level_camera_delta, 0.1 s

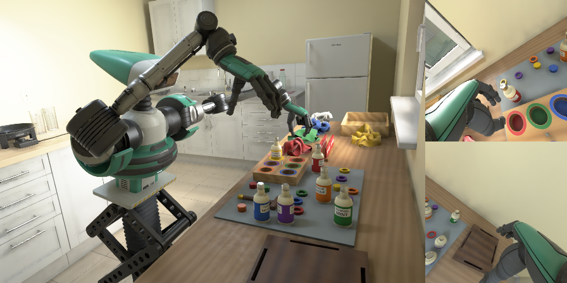R 85 129 694, -1 100 0, 88 1 -47, 96, tips 15 -12 123, 21 106 124, 4 106 125, -13 107 122, -28 104 102. L 341 335 1213, 0 100 -1, -95 0 31, 30, tips 15 -24 124, 23 -70 125, 7 -70 125, -10 -41 65, -21 -39 59. Base. Camera 509, -2 27 96, 100 8 0

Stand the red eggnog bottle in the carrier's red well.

R500500500 L544505469500500499500t500500500i500499500m500499500r500501501l501500500 B500500500
